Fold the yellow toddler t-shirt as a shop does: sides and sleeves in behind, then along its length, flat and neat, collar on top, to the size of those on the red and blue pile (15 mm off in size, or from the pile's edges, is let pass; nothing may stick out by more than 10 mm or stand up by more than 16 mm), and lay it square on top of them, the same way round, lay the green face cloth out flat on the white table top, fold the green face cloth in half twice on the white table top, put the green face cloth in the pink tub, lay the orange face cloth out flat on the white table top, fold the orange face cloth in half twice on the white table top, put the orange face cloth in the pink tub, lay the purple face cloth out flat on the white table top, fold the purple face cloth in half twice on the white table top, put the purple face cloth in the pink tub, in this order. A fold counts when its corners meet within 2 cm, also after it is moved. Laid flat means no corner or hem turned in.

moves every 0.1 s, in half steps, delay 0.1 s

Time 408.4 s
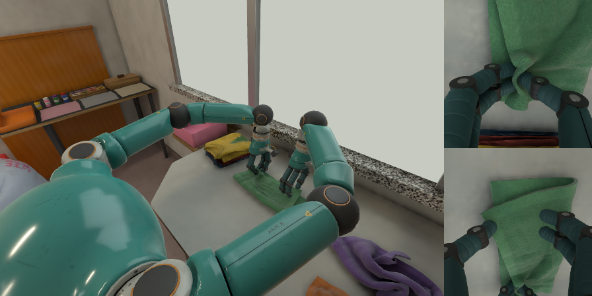C534 R550639387483597486425478438050t500466645i512533647m488533646e546587322 L524644421493600494418491443002t500510644i512491645m488491645e455585433

R500520502
R502516500
R500510498
R500504500
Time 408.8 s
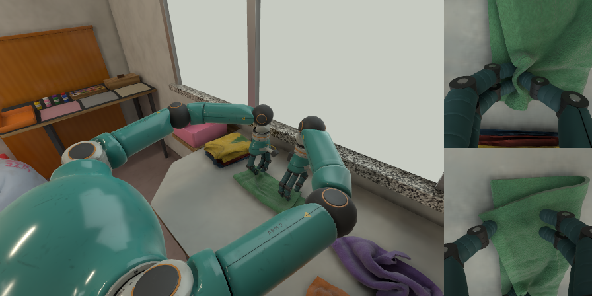C534 R550643388483597486425478438050t500466645i512533647m488533646e546589322 L524644421493600494418491443002t500510644i512491645m488491645e455585434

hold
R503500496
R505500493
R510502492t500499500
